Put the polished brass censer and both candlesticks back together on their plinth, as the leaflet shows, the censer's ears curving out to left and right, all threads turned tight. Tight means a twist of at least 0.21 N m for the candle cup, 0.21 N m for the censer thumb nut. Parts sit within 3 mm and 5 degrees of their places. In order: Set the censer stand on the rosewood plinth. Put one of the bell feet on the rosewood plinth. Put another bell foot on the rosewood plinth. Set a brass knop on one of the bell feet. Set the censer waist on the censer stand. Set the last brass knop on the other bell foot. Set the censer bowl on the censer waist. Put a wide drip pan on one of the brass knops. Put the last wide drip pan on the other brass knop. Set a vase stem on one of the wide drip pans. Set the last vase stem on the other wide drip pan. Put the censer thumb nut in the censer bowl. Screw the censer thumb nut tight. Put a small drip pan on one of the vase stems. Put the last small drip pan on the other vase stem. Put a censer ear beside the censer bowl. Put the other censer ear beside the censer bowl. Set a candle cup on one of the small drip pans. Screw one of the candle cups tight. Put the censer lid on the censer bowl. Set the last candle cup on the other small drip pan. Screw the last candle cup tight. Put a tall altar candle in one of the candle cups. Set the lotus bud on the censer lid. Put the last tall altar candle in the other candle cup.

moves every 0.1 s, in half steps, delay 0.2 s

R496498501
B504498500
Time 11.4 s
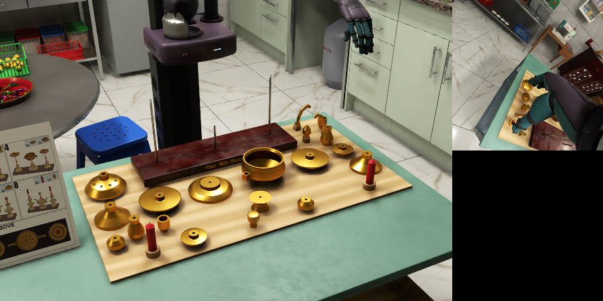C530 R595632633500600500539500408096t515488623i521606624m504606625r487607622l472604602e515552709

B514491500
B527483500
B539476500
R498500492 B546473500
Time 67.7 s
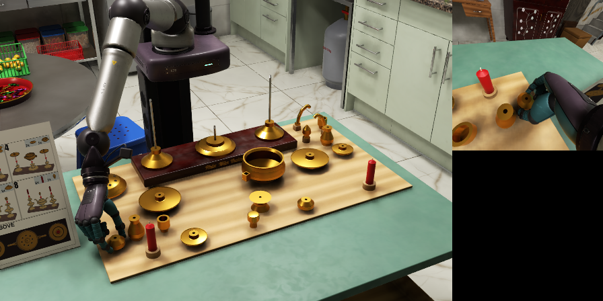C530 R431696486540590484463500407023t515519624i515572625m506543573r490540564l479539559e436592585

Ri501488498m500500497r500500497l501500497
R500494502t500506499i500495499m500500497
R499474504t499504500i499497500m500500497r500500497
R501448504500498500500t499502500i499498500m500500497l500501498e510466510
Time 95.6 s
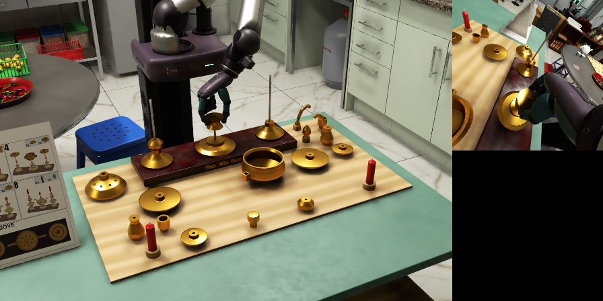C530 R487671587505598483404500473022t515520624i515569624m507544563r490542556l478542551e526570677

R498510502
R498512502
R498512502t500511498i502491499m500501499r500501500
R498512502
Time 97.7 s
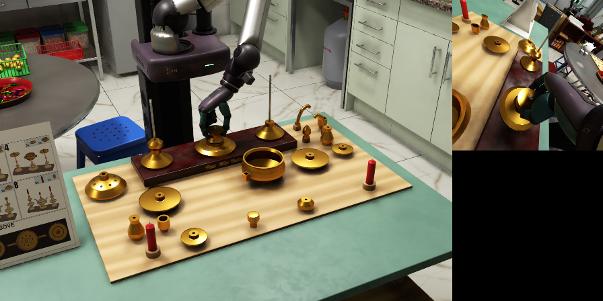C530 R488681587505598483404500473020t515523623i516569625m507545562r490543556l478542551e530576672

R501448496500500500500t500497500i501503500
R518430479498494498500t500496500i500505500
R536430456494490497500t501485500i500516500m500499505r500500503l501498502
R559454431491486496500t501484501i499517500m500498507r500499504l501497503
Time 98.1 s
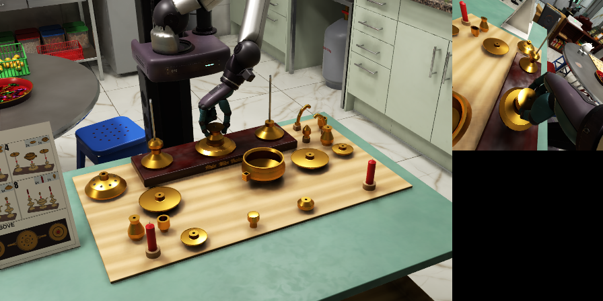C530 R488676586505598483404500473025t514519623i516573625m507545562r490543556l478542551e527572674

R572486417491484496500t501490501i500514500m500499508r500498507l500499504
R577508408491484494500t500498501i500503500m500500507r500499504l500499503
R580516404491482494500t500502500i500497500r500501504l500500502
R580514404491482494500m499500503r500500502l500500502
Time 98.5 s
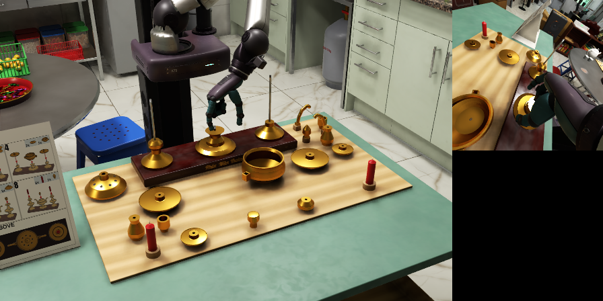C530 R499669574508597479406500465047t515505624i515591625m507544570r490541561l478540555e528573670

R580514406491482494500r500500502
R579514408489484494500l500500502
R579516408489484494500m500500501r500499501
R579518408489484494500r500499501l501500502
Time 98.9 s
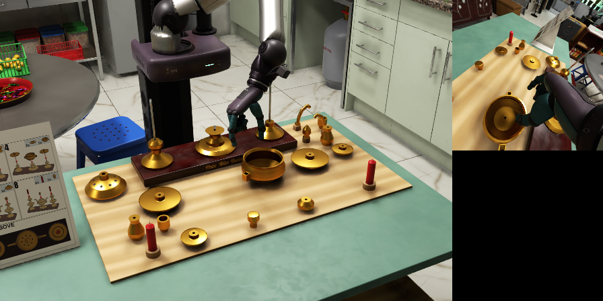C530 R514672556514596475411501455044t515507624i515587625m506544574r490541564l478540557e532581660

R579522408491482494500r500499501
R577528408489482494500
R575534410489482494500l500500501
R573540411489482494500
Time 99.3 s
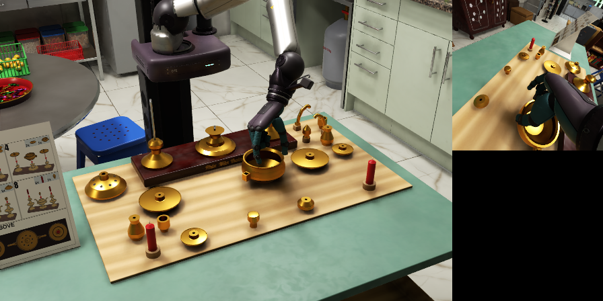C530 R529676539519594471416501446043t515507624i515587625m506544574r490540566l479539559e534590649

R567544418491484494500
R549546442493488495500
R528544466
R511530486
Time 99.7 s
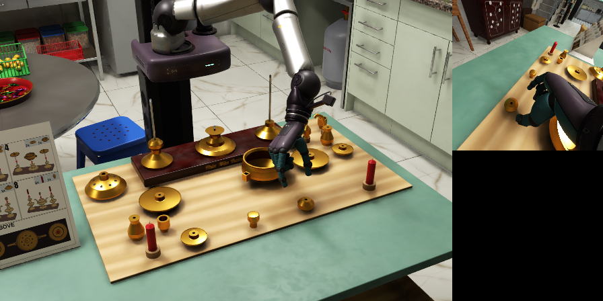C530 R542683523525591468421500438043t515507624i515587625m506544574r490540566l478539560e533602638

hold
hold
hold
R495516503t500505500i500494500
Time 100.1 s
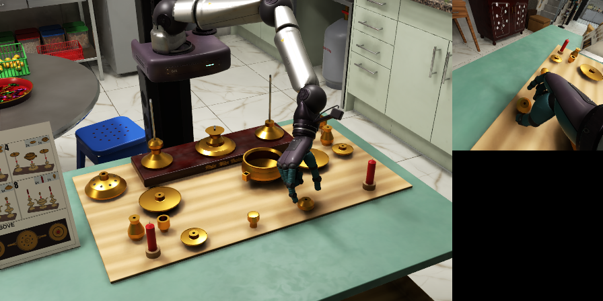C530 R545688520527591467423500437043t515507624i515587625m506544574r490540566l478539560e533606636

R497532504
R497542504i500494500
R498538502t500504500i500495500
R498524502i500495500
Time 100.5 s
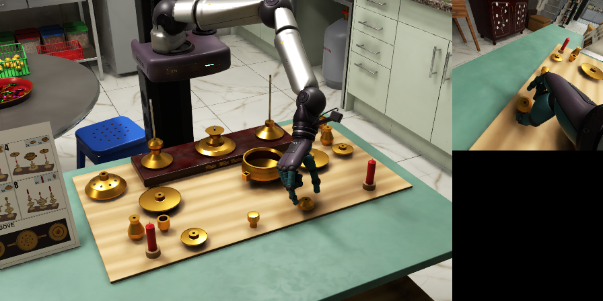C530 R545692521527591467423500437037t515511624i515582625m506544574r490540566l478539560e533609635

Rt500503500i500495500
R498500502t500504500i500495500
Rt500504500i500495500
Rt500504500i500496500
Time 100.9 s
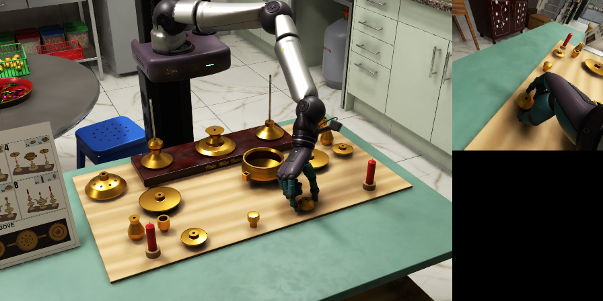C530 R545696521527591467423500437031t515514624i515576625m506544574r490540566l478539560e534611635

Rt500504500i500496500
Rt500504500i500496500
Rt500504500i500501500
Rt500504500
